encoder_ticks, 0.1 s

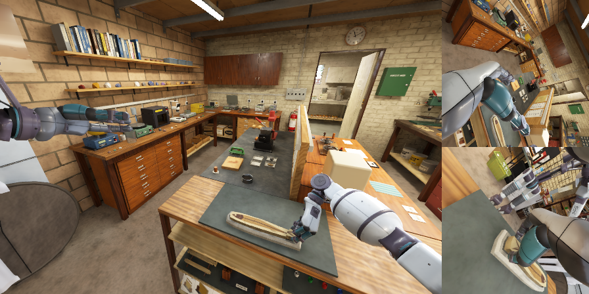R joints 61 39 -51 69 102 -106 -145, 671 -253 63, 13 44 -89, -96 29 1, 21, tips 22 30 153, 22 86 154, 9 56 78. L joints 30 58 23 136 71 -78 120, 532 336 592, 56 -82 -14, -75 -57 35, 119, tips 21 14 152, 30 -130 154, 6 -130 154. Torso joints 563. Camera 127 11 700, 91 11 -39, 12 -99 0
2739,2488,1470,2835,3210,839,399,21,22,30,153,22,86,154,9,56,78,2388,2706,2315,3590,2859,1161,3416,119,21,14,152,30,-130,154,6,-130,154,563

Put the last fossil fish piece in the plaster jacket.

2735,2487,1469,2830,3205,844,393,6,23,40,151,24,75,152,9,56,78,2388,2706,2315,3590,2859,1161,3416,119,21,13,152,30,-130,154,6,-130,154,563
